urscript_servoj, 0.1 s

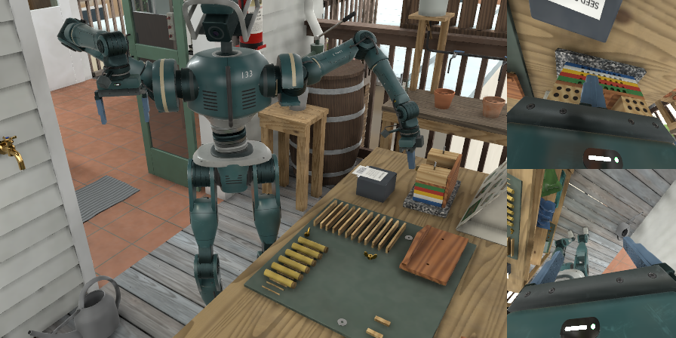R joints -10 128 33 112 -49 92 -143, 350 -300 444, 0 0 -100, 0 -100 0, 110. L joints 57 123 -100 103 -87 40 -146, 147 655 125, 12 17 -98, -81 59 0, 0. Torso joints 483. Base. Camera 1578 -11 920, -88 5 -47, 7 100 -3
servoj([-0.1783, 2.2304, 0.5694, 1.9500, -0.8492, 1.5976, -2.4989]) # right
rq_move(0) # right
servoj([1.0010, 2.1417, -1.7421, 1.7905, -1.5218, 0.7000, -2.5426]) # left
rq_move(255) # left
set_torso([0.483])
set_base([0.000, 0.000, 0.0000])

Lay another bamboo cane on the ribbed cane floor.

servoj([1.0083, 2.1110, -1.7303, 1.7375, -1.4930, 0.7181, -2.5745]) # left
